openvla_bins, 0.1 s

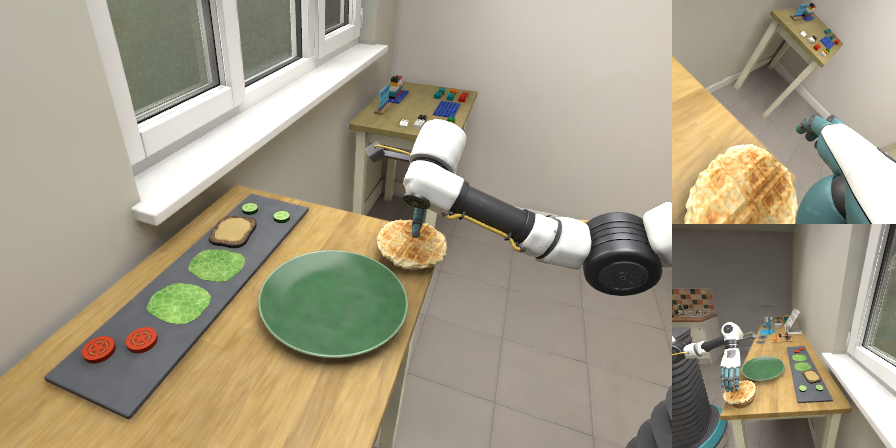R 163 -19 879, -2 82 57, 20 -56 81, 96, tips 14 -36 107, 21 129 108, 4 129 109, -13 126 108, -29 120 90. Base. Camera 582, 2 -82 -57

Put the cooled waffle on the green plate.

128 129 129 128 128 128 255 128 128 128 128 128 128 128 128 128 128 128 128 128 129 128 128 128 128
